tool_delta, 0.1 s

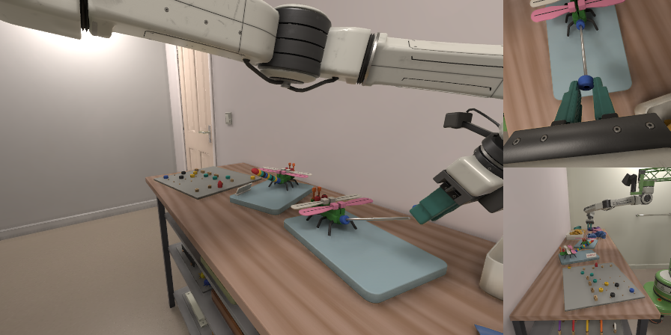R 301 170 366, -22 80 56, 93 0 37, 22. Base. Camera 325, 0 23 97, 100 1 0

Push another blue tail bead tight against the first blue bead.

R499500503500500500493 B500500500
